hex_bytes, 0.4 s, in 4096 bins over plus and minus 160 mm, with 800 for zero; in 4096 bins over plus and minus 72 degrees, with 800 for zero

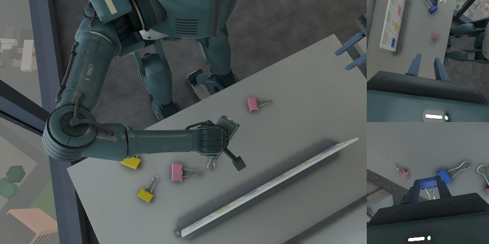R 131 908 183, 33 92 22, -52 38 -77, 40. L 405 726 343, -43 87 -24, -47 1 88, 33. Base. Camera 1003, 1 97 24, 100 -1 0

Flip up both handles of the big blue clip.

7CA6E75C88E5817C83FDD92C8017FF7FC8797FBB21803804800
